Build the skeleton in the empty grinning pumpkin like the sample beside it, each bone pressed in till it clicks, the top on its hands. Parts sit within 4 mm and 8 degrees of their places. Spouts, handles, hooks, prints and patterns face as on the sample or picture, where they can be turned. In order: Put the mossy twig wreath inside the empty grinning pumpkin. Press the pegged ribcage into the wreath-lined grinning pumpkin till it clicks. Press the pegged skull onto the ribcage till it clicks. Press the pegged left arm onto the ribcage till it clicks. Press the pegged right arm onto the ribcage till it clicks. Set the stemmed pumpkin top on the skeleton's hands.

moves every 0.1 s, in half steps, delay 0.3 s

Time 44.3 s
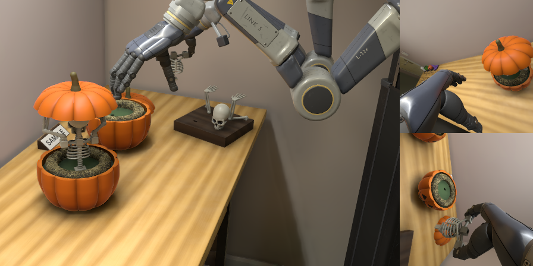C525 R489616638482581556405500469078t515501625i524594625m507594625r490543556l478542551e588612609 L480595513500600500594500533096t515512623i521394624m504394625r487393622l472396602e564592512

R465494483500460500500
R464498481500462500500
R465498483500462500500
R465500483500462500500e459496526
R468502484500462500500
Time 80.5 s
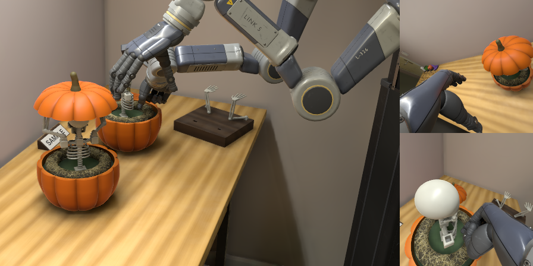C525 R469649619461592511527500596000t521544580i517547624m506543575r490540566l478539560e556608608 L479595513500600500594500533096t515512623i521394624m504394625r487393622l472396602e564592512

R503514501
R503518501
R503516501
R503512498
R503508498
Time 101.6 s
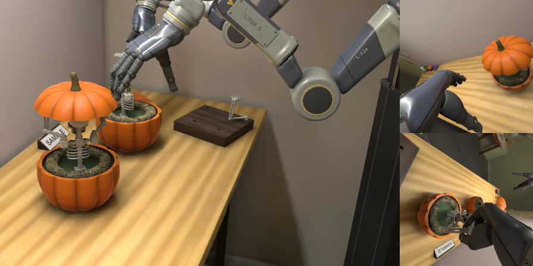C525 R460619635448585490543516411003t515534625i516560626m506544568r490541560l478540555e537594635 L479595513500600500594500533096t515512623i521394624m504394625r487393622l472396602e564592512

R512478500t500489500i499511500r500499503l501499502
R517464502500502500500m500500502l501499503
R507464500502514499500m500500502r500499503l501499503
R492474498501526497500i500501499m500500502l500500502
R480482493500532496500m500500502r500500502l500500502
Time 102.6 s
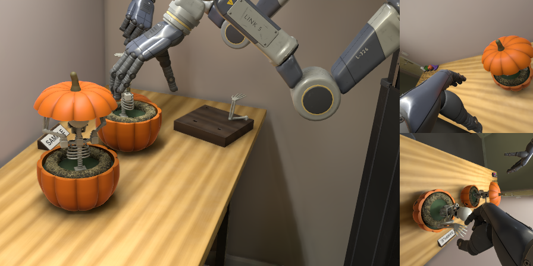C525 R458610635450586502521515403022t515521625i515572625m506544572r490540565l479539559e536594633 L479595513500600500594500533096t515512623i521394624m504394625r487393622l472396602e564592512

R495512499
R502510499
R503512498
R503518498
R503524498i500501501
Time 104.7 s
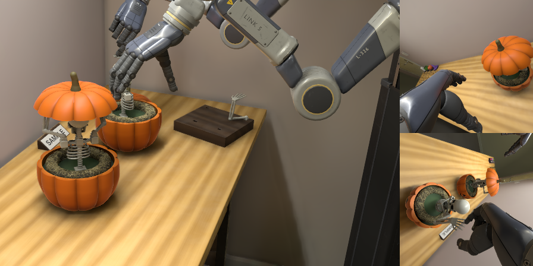C525 R451611635451587510505514401024t515521625i516578627m506544574r490540566l479539560e535593631 L479595513500600500594500533096t515512623i521394624m504394625r487393622l472396602e564592512

Ri499488499
hold
hold
hold
hold
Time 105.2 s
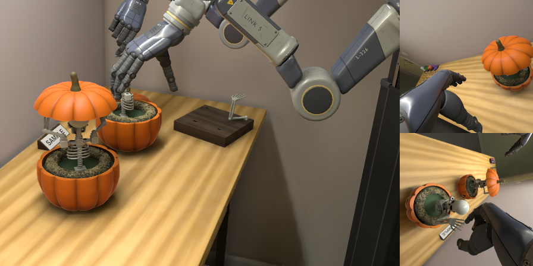C525 R452611635452587511506515401024t515521625i515575626m506544574r490540566l479539560e535593631 L480595513500600500594500533096t515512623i521394624m504394625r487393622l472396602e564592512

hold
R513480499502500499500 L522502494500508504500
R525466499504496495500 L541504488502516511500
R545482502508488486500 L559506482502522515500
R564512503512484477500 L569506479501528518500
R571526503514484476500 L565506481500528516500
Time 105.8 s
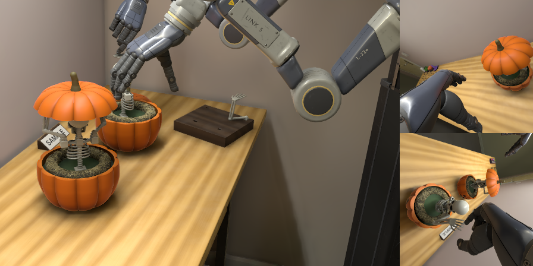C525 R452609635452587511506516401022t515521625i515573626m506544574r490540566l479539560e535593631 L481595513499600500595501531096t515512623i521394624m504394625r487393622l472396602e566594512

R568528502513484479500e525512520 L557506483499524514500
R566530503513482479500e538504554 L557508483502522515500
R569532504514482476500e546494575 L561508481502524515500
R574534504515482473500e547486577 L565508481500526516500
R580534503515482473500e545480571 L569508479501528518500
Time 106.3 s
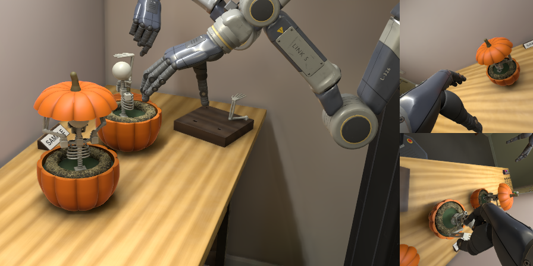C525 R467611636465592515520523405022t515521625i515573626m506544574r490540566l479539560e538595634 L495596509485599502598514510096t515512623i521394624m504394625r487393622l472396602e584605508

R585538504515480473500e544478565 L568510477503530517500
R589540502515480473500e541478555 L567510476500528516500
R586540501516480472500e533476546 L562508480500526516500
R582538502515480470500e522474538 L551506485501522513500
R580536503515480470500e516476532 L540506486502518511500
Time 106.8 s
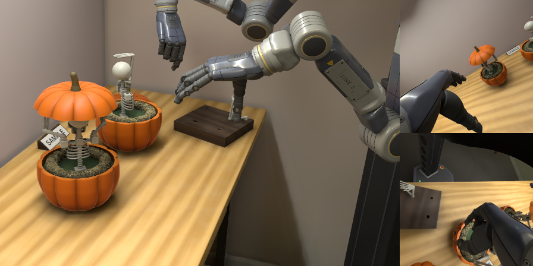C525 R490622638486596525545529415022t515521625i515573626m506544574r490540566l479539560e551591654 L513599503469595509593532483096t515512623i521394624m504394625r487393622l472396602e606612509

R583538503516480472500e519482526 L529504490501514506500
R586540501515478473500e517478525 L519502494500508504500
R584540502515480473500e505468529 L511500496
R578536504516482475500e493462527 L506500499
R562530504513484479500e485468518
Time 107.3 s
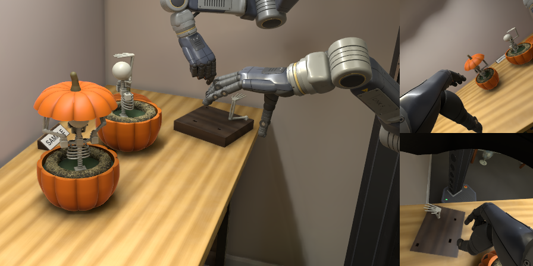C525 R514633639505592539567526431022t515521625i515573626m506544574r490540566l479539560e559585664 L526600500460590516584543466096t515512623i521394624m504394625r487393622l472396602e616612513

R544528505507488484500e483476510
R527528510502496492500e487480510
R514524513501500497500e492482509
R508512509e496490505
hold
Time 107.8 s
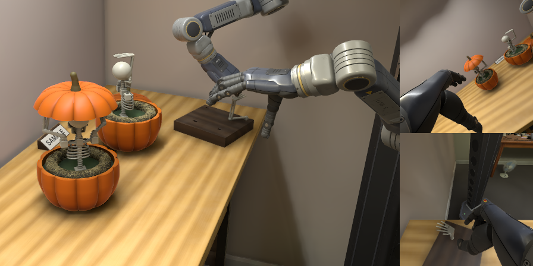C525 R532641641515584551582519445022t515521625i515573626m506544574r490540566l479539560e558577670 L527600499460590516583544465096t515512623i521394624m504394625r487393622l472396602e617612514

hold
hold
hold
hold
L503500498
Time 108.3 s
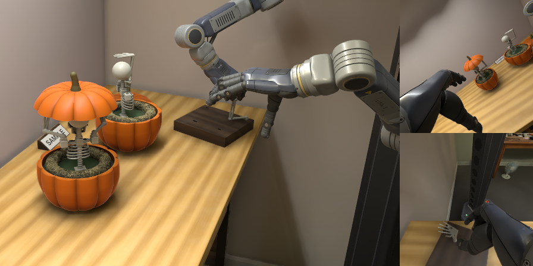C525 R534646643517584552583517446022t515521625i515573626m506544574r490540566l479539560e557575672 L527600499460590516583543465096t515512623i521394624m504394625r487393622l472396602e617612514

L505500497
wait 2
R506514506e493490504
R507530517e489484504
R507534521e494492501
R508532518 L503500501
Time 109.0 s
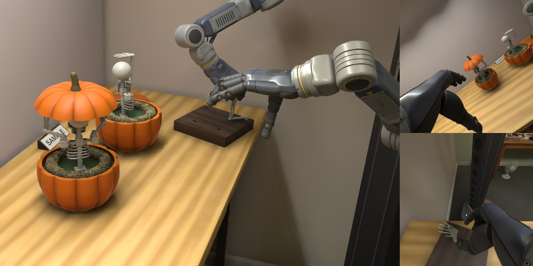C525 R534646643517584552583517446022t515521625i515573626m506544574r490540566l479539560e557575672 L527601499460590516583543465096t515512623i521394624m504394625r487393622l472396602e617612514

R508526514
R506518510
R503508505
hold
hold
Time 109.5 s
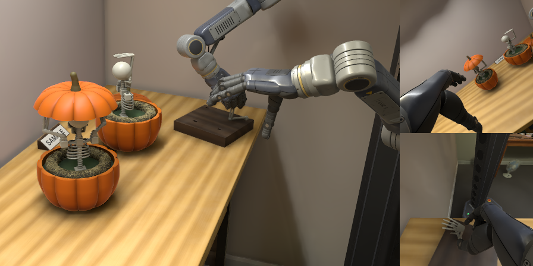C525 R536654648517584552583517446022t515521625i515573626m506544574r490540566l479539560e557573672 L527601499460590516583543465096t515512623i521394624m504394625r487393622l472396602e618612514

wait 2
Rt500505500i500494500
hold
Rt500505500i500494500
Rt500505500i500494500
Rt500505500i500494500
Rt500505500i500494500
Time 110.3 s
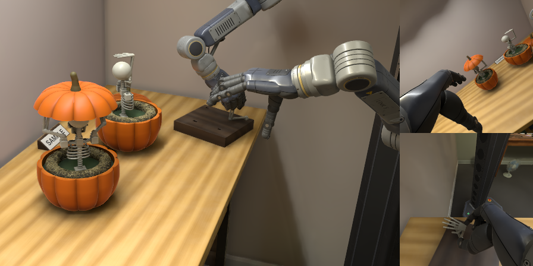C525 R536655649517584552583517446017t515524625i516569626m506544574r490540566l479539560e557574672 L527601499460590516583543465096t515512623i521394624m504394625r487393622l472396602e618612514

Rt500505500i500494500
Rt500506500i501494500
Rt500506500i501494500
Rt500502499i501497499
Rt500506497i501493497m500500499r500500499l500500499
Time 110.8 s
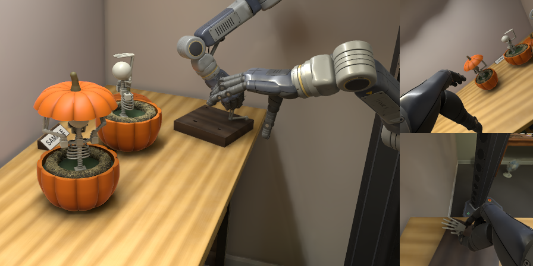C525 R536655649517584552583517446007t515530625i516561626m506544574r490540566l479539560e557574672 L527601499460590516583543465096t515512623i521394624m504394625r487393622l472396602e618612514

Rt500510496i501490496m500500497r500500497l501500497
Rt501510497i501491497
Rm500500497r500500497
Rm500500497r500500497l500500497
Rm500500497
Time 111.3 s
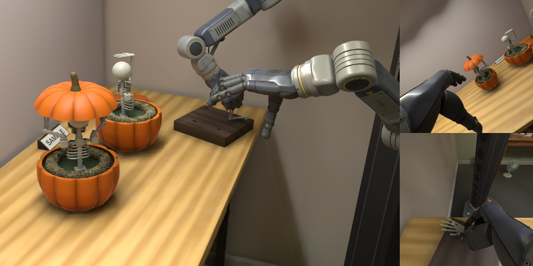C525 R536655649517584552583517446002t515533624i516557625m506544573r490540565l479539559e557574672 L527601499460590516583543465096t515512623i521394624m504394625r487393622l472396602e618612514

Rm500500497r500500497
R502496499m500500497r500500497l500501498
R502492499
R503486501m500500497r500501497l500501498
R504482500
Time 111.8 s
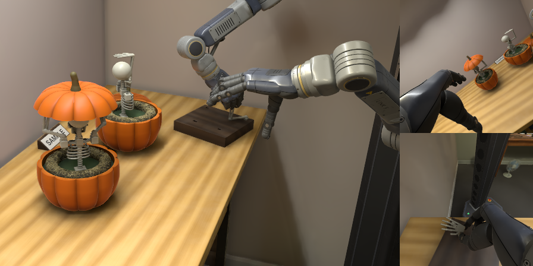C525 R536655649517584552583517446002t515533624i516557626m506544569r491540561l479539555e557574672 L527601499460590516583543465096t515512623i521394624m504394625r487393622l472396602e618612514

R502476499m500500497l500501498
R502466499r499501499
R495458496500504500500e494478510
R488454491500514500500e483468510
R482460489502526499500m500501499r500502499l500501500e481472506
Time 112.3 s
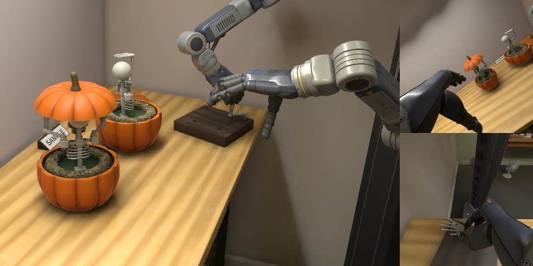C525 R536651649517584552583517446002t515534624i516557626m507544565r491541557l479541552e557572673 L527601499460590516583543465096t515512623i521394624m504394625r487393622l472396602e618612514

R482474489502534499500
R482484489500536500500
R481488490500538500500
R481490490500538500500
R480490489501536502500
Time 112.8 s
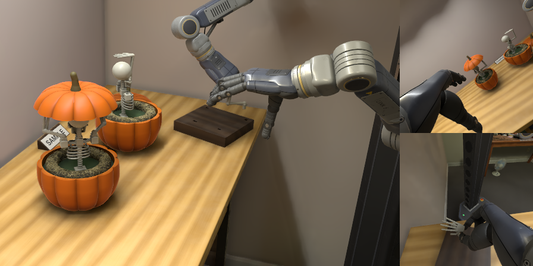C525 R532641647526583549572517433003t515534624i516557626m507545563r490543556l478542551e555566675 L527601499460590516583543465096t515512623i521394624m504394625r487393622l472396602e618612514

R480488489501536502500
R479486487500538500500e502502499
R479488487502538499500e503500501
R477488488503536501500e504504500
R477486488501536502500e507504500
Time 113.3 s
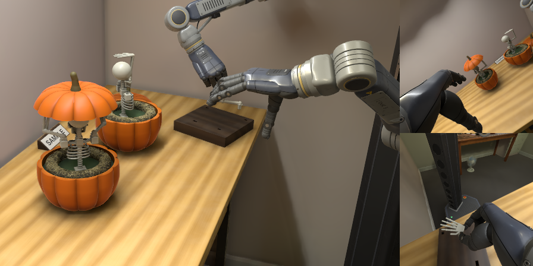C525 R527638643541583537544517412003t515534624i516557626m507545563r490543556l478542551e557569675 L527601499460590516583543465096t515512623i521394624m504394625r487393622l472396602e618612514

R477486488501538502500
R477488488501538502500
R479486487500536500500
R480486489500536500500
R481488488500538500500
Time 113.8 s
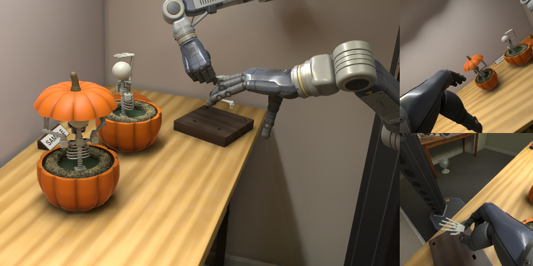C525 R520635639552583521509519402003t515534624i516557626m507545563r490543556l478542551e558570675 L527601499460590516583543465096t515512623i521394624m504394625r487393622l472396602e618612514

R482490489501538502500e519502505
R482490489501536502500
R482488489501536502500t502509498
R481486488500538500500
R481486488500538500500
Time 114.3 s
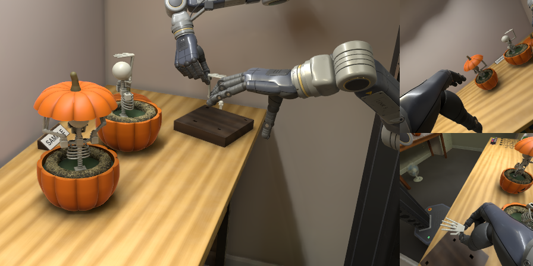C525 R514632636556583501474519405003t515534624i516557626m507545563r490543556l478542551e563571675 L527601499460590516583543465096t515512623i521394624m504394625r487393622l472396602e618612514

R481488488501538502500
R480488486501536502500e522502501
R480486489500536500500
R480486489500538500500
R480486486501538502500
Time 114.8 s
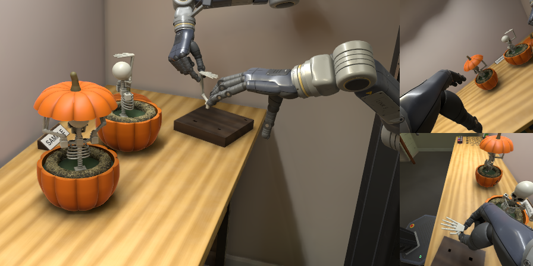C525 R508629632553583484445519419003t516534625i516557626m507545563r490543556l478542551e569574676 L527601499460590516583543465096t515512623i521394624m504394625r487393622l472396602e618612514

R482486485503538501500
R483488487502536499500
R481488488500536500500e519502501
R481486488501538502500e520500502
R483486487501538502500e521502500
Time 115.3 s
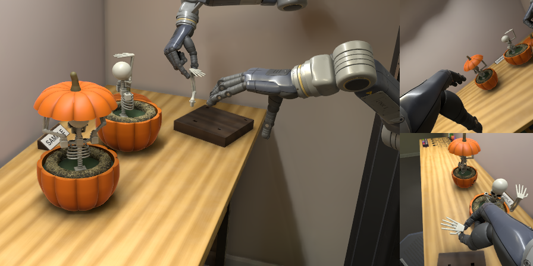C525 R501625628542584465418520447003t516534625i516557626m507545563r490543556l478542551e576575675 L527601499460590516583543465096t515512623i521394624m504394625r487393622l472396602e618612514

R485488486500538500500
R485488486500538500500
R484488488501538502500e509472516
R484488488501536502500e500458523
R486488487500536500500e497478511
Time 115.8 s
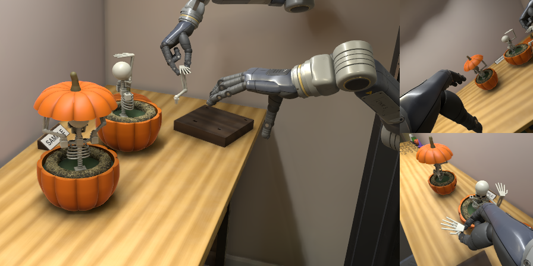C525 R495622624528584453404520479003t516534625i516557626m507545563r490543556l478542551e581576675 L527601499460590516583543465096t515512623i521394624m504394625r487393622l472396602e617612514

R484488484500538500500
R481486483500538500500
R479486484500538500500
R479486484500538500500
R486488487501530502500
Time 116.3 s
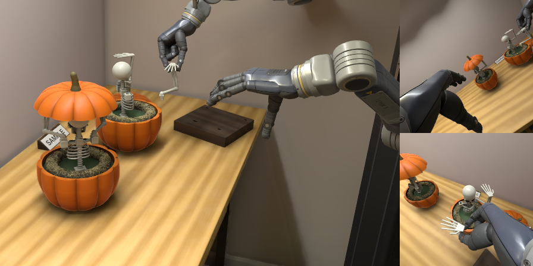C525 R490620621511584447402520510003t516534625i516557626m507545563r490543556l478542551e582571678 L527601499460590516583543465096t515512623i521394624m504394625r487393622l472396602e618612514

R496494493501516502500
R502498499500504500500
hold
hold
R494494494500516500500
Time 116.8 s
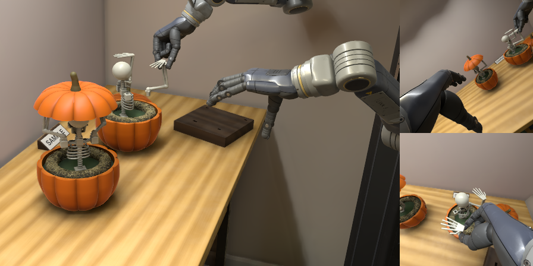C525 R484617617494584447410519540003t516534625i516557626m507545563r490543556l478542551e579577674 L527601499460590516583543465096t515512623i521394624m504394625r487393622l472396602e618612514

R486488487502532499500
R483486482502538499500e461526481
R483488482500538500500
R484488484501538502500
R486488483501538502500
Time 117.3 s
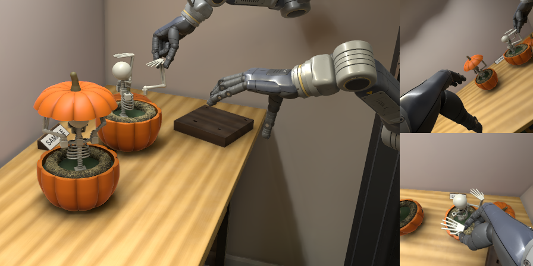C525 R482616616488585448416519551003t516534625i516557626m507545563r490543556l478542551e576580672 L527601499460590516583543465096t515512623i521394624m504394625r487393622l472396602e618612514

R486488483500536500500
R485490486502536499500e443510473
R490492490502532499500e451506475
R495498491501526502500e466508478
R496510493501516502500
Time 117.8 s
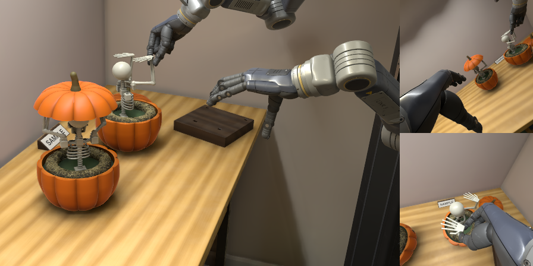C525 R476613612470585456440519577003t516534625i516557626m507545563r490543556l478542551e563587664 L527601499460590516583543465096t515512623i521394624m504394625r487393622l472396602e618612514

R494520494
R498516497
R502504499
hold
hold
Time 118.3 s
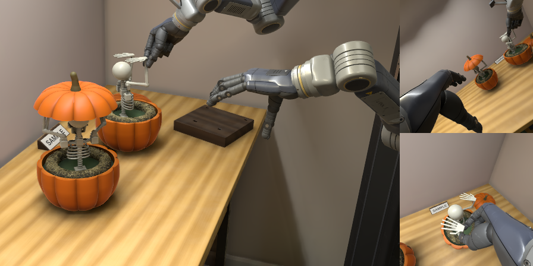C525 R473614610462585464456518588003t516534625i516557626m507545563r490543556l478542551e556589659 L527601499460590516583543465096t515512623i521394624m504394625r487393622l472396602e618612514

hold
R505502501496500505500
R508506502493502508500
R508504502495502507500
R505502501496500505500
R504502502498500504500
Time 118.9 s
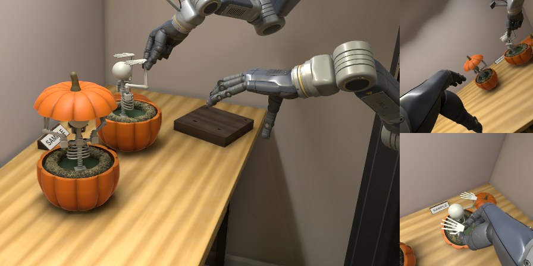C525 R473615610461584463456519588003t516534625i516557626m507545563r490543556l478542551e557590659 L527601499460590516583543465096t515512623i521394624m504394625r487393622l472396602e618612514

R505502501498500504500
R504502500
R502504499
R502508499
R503508501
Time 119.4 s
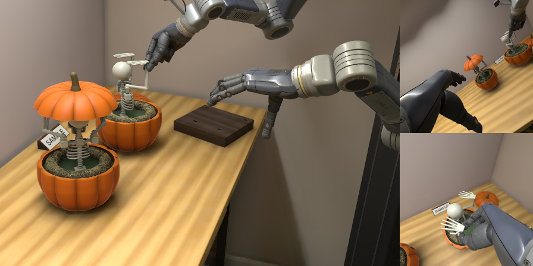C525 R474616611457581460456520587003t516534625i516557626m507545563r490543556l478542551e563592659 L527601499460590516583543465096t515512623i521394624m504394625r487393622l472396602e618612514

R503508501
R502508499
R502506499
R504504500
hold
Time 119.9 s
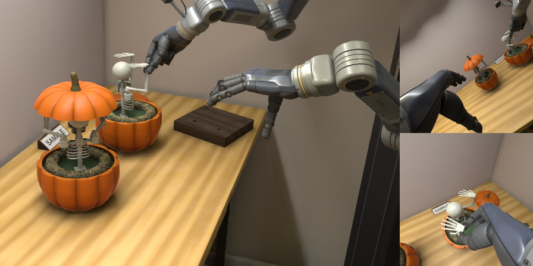C525 R474619611457580460455520587003t516534625i516557626m507545563r490543556l478542551e564593659 L527601499460590516583543465096t515512623i521394624m504394625r487393622l472396602e618612514

Rt500508497
hold
hold
Rt500504499i500495499
R503496501t501500500i500501500
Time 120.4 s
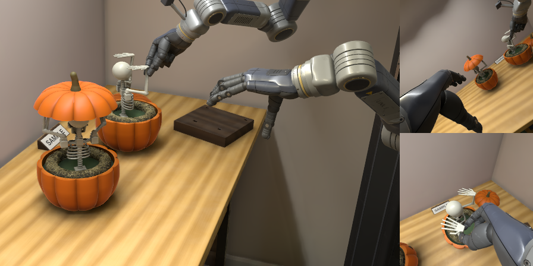C525 R474620611456580460455520587003t516534625i516557626m507545563r490543556l478542551e565593658 L527601499460590516583543465096t515512623i521394624m504394625r487393622l472396602e618612514

Rt500499500i500502500e496494505
R503496501t501497500i500503499
R504496500t500496500i499503500
R505494501t500493500i499508500m500500502r500499502l500499501
R506482503t499490500i499512500m500497504r500497503l501498505
